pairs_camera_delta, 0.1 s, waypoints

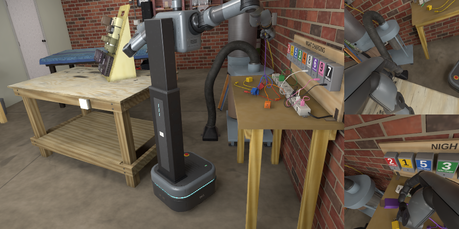R 648 -537 1731, -18 32 93, 96 26 10, 0, tips 16 38 108, 24 50 109, 6 44 65, -13 43 58. L -163 -549 2158, -6 97 24, -94 2 -33, 71, tips 17 13 122, 29 -104 124, 6 -44 75, -13 -40 67. Base. Camera 1438, -8 -92 -39

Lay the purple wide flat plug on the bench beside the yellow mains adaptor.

R: position x=-1 y=-2 z=-3 grip=+1 thumb thumb_x=+3 thumb_y=+13 thumb_z=-7 index index_x=-1 index_y=-12 index_z=-9 middle middle_x=+0 middle_y=+1 middle_z=-2 ring ring_x=+0 ring_y=+0 ring_z=-1 | L: position x=+0 y=+0 z=+0 thumb thumb_x=+0 thumb_y=-1 thumb_z=+1 index index_x=+0 index_y=-2 index_z=+0 middle middle_x=+0 middle_y=+0 middle_z=+0 ring ring_x=+0 ring_y=+0 ring_z=+0 | base forward=+0 left=+0 turn_left=+0.0
